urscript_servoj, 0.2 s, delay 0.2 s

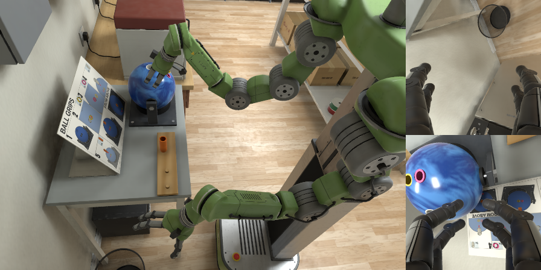R joints 8 14 34 90 114 144 31, 603 -313 250, 42 -22 -88, 23 96 -13, 28, tips 19 -22 147, 18 22 147, -18 22 147, -18 -22 147. L joints 8 -30 53 85 154 88 124, 538 260 91, 57 7 -82, -77 41 -49, 126, tips 18 74 147, 18 -74 147, -18 -74 147, -18 74 147. Torso joints 813. Camera 475 541 933, -8 -64 -77, -100 2 9
servoj([0.1455, 0.2461, 0.5897, 1.5707, 1.9827, 2.5068, 0.5442]) # right
rq_move(199) # right
set_thumb([0.019, -0.022, 0.147]) # right
set_index([0.018, 0.022, 0.147]) # right
set_middle([-0.018, 0.022, 0.147]) # right
set_ring([-0.018, -0.022, 0.147]) # right
servoj([0.1346, -0.5186, 0.9306, 1.4862, 2.6946, 1.5315, 2.1626]) # left
rq_move(0) # left
set_thumb([0.018, 0.074, 0.147]) # left
set_index([0.018, -0.074, 0.147]) # left
set_middle([-0.018, -0.074, 0.147]) # left
set_ring([-0.018, 0.074, 0.147]) # left
set_torso([0.813])

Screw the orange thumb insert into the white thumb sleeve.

servoj([0.0954, 0.1458, 0.8309, 1.3384, 1.9792, 2.6978, -0.1585]) # right
rq_move(196) # right
set_middle([-0.018, 0.023, 0.147]) # right
set_ring([-0.018, -0.023, 0.147]) # right
servoj([0.1354, -0.5186, 0.9299, 1.4863, 2.6960, 1.5304, 2.1622]) # left
